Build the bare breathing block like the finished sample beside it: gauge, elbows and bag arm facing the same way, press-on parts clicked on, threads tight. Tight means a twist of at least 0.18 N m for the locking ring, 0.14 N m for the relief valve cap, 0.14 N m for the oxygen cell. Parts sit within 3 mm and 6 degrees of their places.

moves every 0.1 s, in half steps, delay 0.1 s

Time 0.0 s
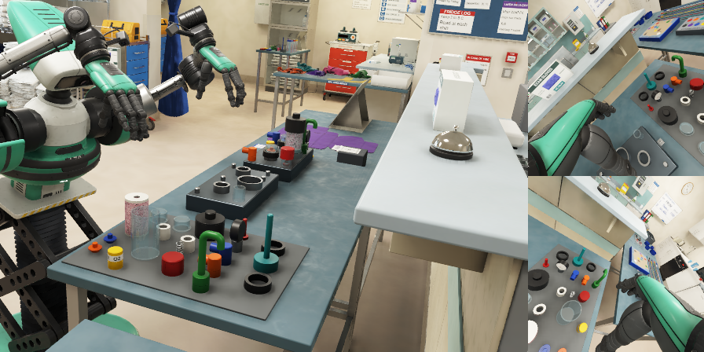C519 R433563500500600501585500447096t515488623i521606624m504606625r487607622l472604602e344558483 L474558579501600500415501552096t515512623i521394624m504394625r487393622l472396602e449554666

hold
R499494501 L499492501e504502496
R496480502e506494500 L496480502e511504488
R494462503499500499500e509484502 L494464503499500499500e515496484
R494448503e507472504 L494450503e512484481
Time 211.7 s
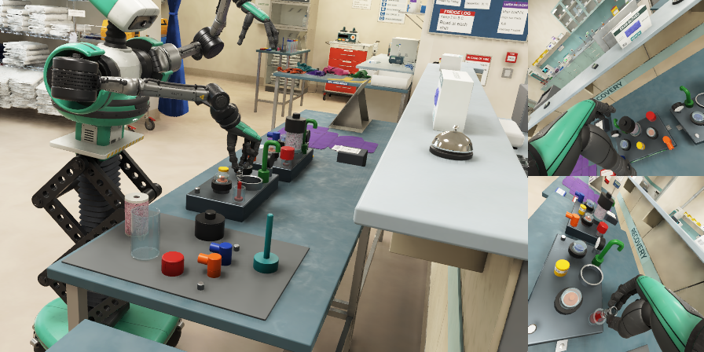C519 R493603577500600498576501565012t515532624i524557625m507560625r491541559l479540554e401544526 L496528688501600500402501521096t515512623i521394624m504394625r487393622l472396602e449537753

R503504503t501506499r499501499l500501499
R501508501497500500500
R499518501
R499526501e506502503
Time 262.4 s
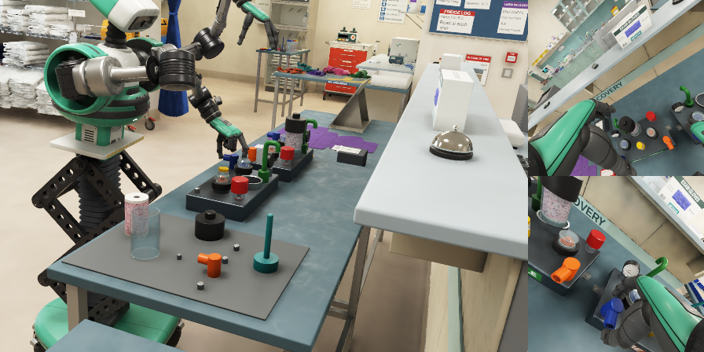C519 R484619650507600498593492465063t515507624i523585626m506585626r490540562l479540556e447543580 L497528688501600500402501521096t515512623i521394624m504394625r487393622l472396602e449537753

R497460497500502500500r500500502l500500502
R497452486501504499500t500501500r500500502
R499456469500508500500r500500502e488472472
R500462438501514501500r500500502l500500502e478472450
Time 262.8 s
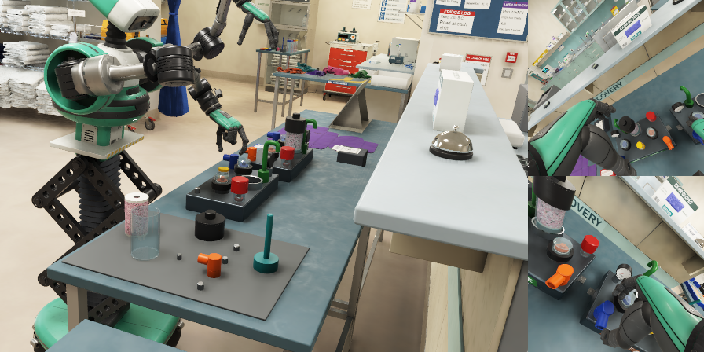C519 R484611647508600498592492462062t515508624i523585626m506585626r490540564l478540558e446539577 L497528688501600500402501521096t515512623i521394624m504394625r487393622l472396602e449537753

R501468411501520501500t500504500i500498500m501497500r500500502e472478430
R500478394501522501500t500506500i500492500m501495500e466490419
R501482390500522500500i500496500m500495500e460490419
R501490387501522501500t500505500i500495500m500494500e454498420
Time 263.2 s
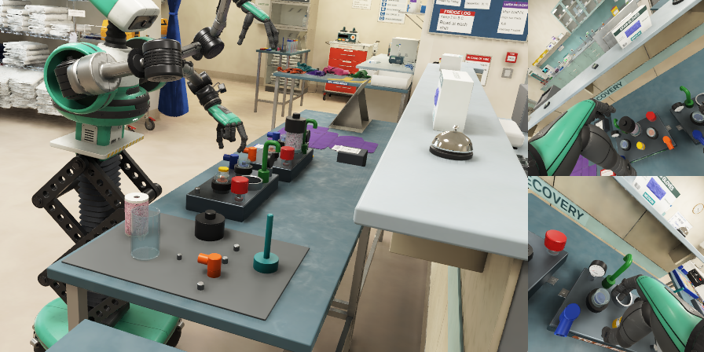C519 R484606627507600498586493449052t515513624i523579626m507581626r490540566l478540560e439535561 L497528688501600500402501521096t515512623i521394624m504394625r487393622l472396602e449537753

R503490388501522501500t500504500i500496500m500494500e449496423
R501494390501522501500t500504500e445498427
R501494390500522500500t500504500m500498499
R501496387499522501500t501515498i500492499m500493498r500500498l501500498
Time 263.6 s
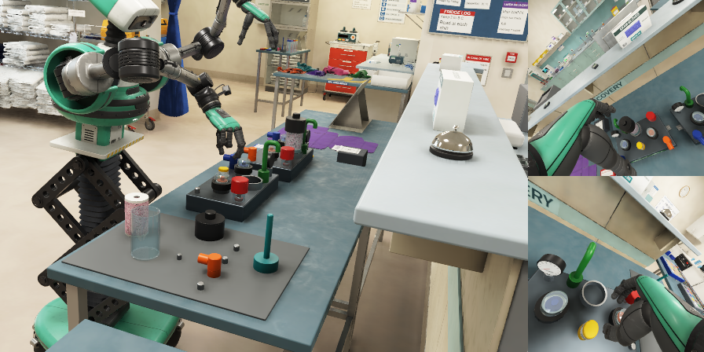C519 R484604600506600498575494434042t515518624i523575626m506575625r490540566l478540560e427535545 L497528688501600500402501521096t515512623i521394624m504394625r487393622l472396602e449538753

R501494387499522501500t500502500i500498500m500498500r499500500l501499500
R501496387500522500500t500498501i500501500m500501501e437510447
R503498388500522500500t499493501m500504501r500500501e437510453
R503498388501522501500e438510459
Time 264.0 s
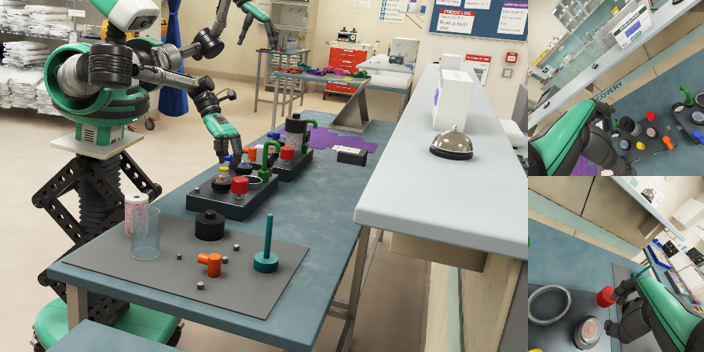C519 R484604576505600498564495423041t515519625i523575626m507575626r490540566l479539560e414538533 L496528688501600500402501521096t515512623i521394624m504394625r487393622l472396602e449537753

R501502390500522503500
R503500388500522500500
R501502387500522500500
R501502387500522500500
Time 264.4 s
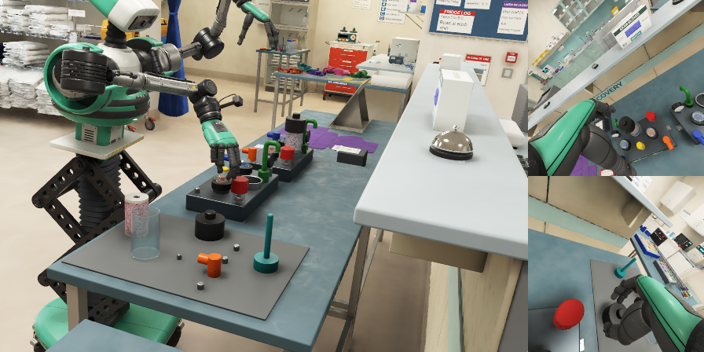C519 R484604556504600498553496415042t515519624i523575626m507575625r490540566l479539560e402542527 L497528688501600500402501521096t515512623i521394624m504394625r487393622l472396602e449537753

R501504390500522503500e464510486
R501506390500522503500e471508490
R501506390500522500500e473508491
R501512390500522500500
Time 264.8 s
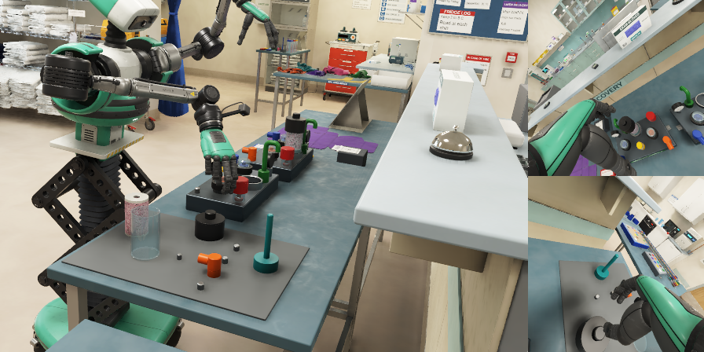C519 R484605532502600499539498408042t515518624i523575626m507575625r490540566l479539560e395545524 L497528688501600500402501521096t515512623i521394624m504394625r487393622l472396602e449537753

R503514388500522500500
R501520390500522500500
R501524392500522500500
R502532398499522501500
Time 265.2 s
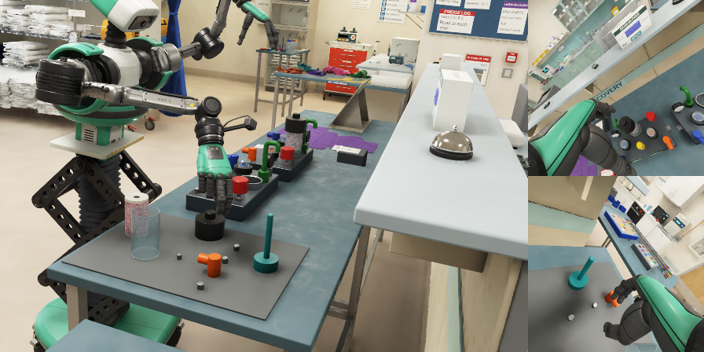C519 R484610509501600499524499403042t515518624i523575626m507575625r490540566l479539560e393547523 L496528688501600500402501521096t515512623i521394624m504394625r487393622l472396602e449537753

R502538407499520501500e521502503
R501546428500518500500
R502548450500514500500
R500544476500510500500
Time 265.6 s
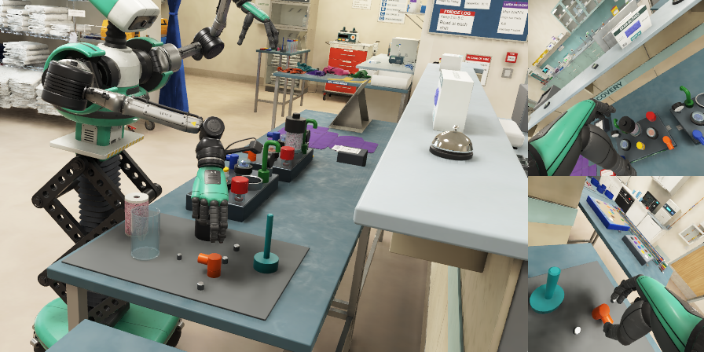C519 R484619493500600500511500401042t515518624i523575626m507575625r490540566l479539560e398549524 L497528688501600500402501521096t515512623i521394624m504394625r487393622l472396602e449537753

R501532493
R501516499500502500500
hold
hold
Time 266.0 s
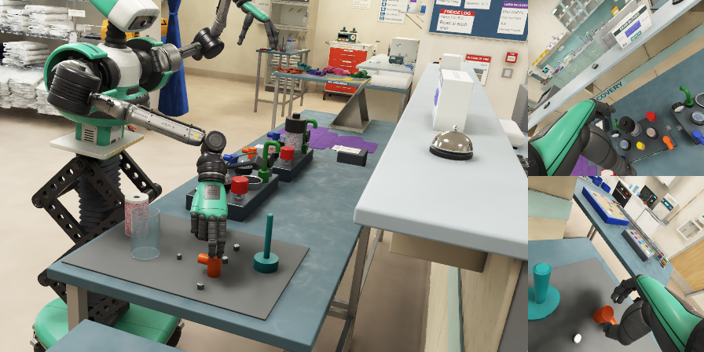C519 R484623492500600500509500400042t515518624i523575626m507575625r490540566l479539560e400550525 L497528688501600500402501521096t515512623i521394624m504394625r487393622l472396602e449537753

hold
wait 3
R499516501
R499532501t500504500i500497500m500497500
R500534500t500506500i500495500m500495500
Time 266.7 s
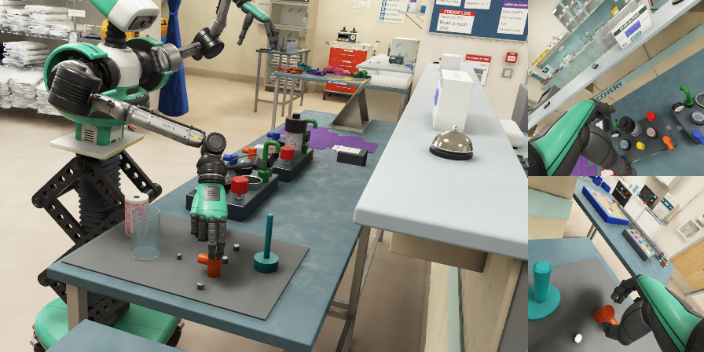C519 R484626492499600500509500400041t515519624i523575626m507575625r490540566l479539560e401551525 L496528688501600500402501521096t515512623i521394624m504394625r487393622l472396602e449537753

R500524500t500506500i500495500m500495500
R500514500t500505500i500495500m500495500
Rt500504500i500495500m500495500
Rt500504500i500495500m500495500
